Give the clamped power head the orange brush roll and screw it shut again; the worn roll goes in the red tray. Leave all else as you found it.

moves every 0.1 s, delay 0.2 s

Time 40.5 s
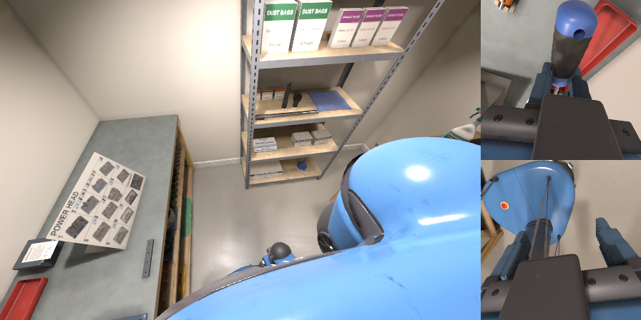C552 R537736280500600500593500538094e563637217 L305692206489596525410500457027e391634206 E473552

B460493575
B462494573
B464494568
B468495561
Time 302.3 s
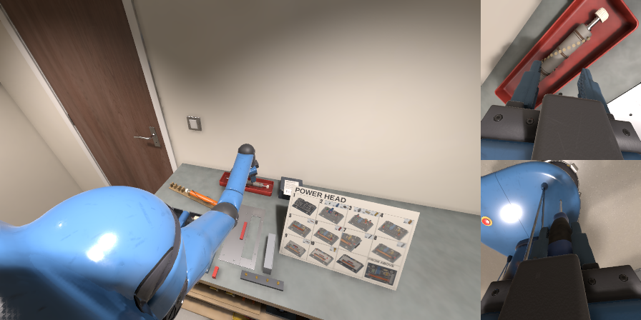C536 R560742213500600500571500429030e512643164 L517663434516594531543522413054e486626340 E540536

L511493489493473489500
L511493489492473489500
L511492489492472490500
L510493489492472490500
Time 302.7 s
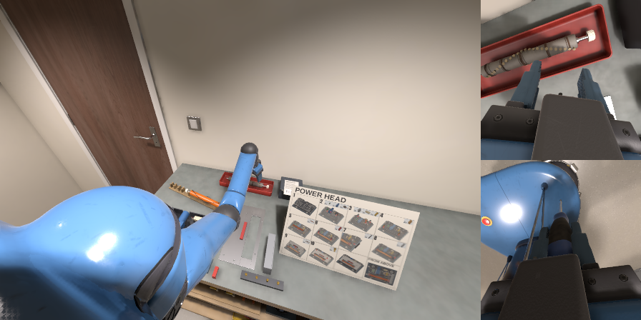C536 R560742213500600500571500429030e512643164 L522660429519594528578503437054e488627339 E540536

L510493488491472490500
L510492488491473491500
L510492488491473491500
L509493487491472491500
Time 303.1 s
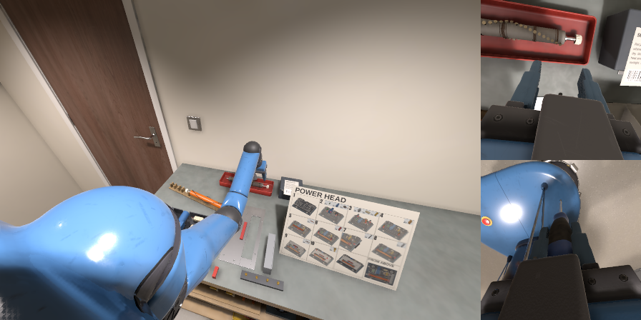C536 R560742213500600500571500429030e512643164 L526657424521595525596485476054e489628338 E540536

L509493487491472492500
L509493487490472492500
L509493487490472492500
L508493487490472493500
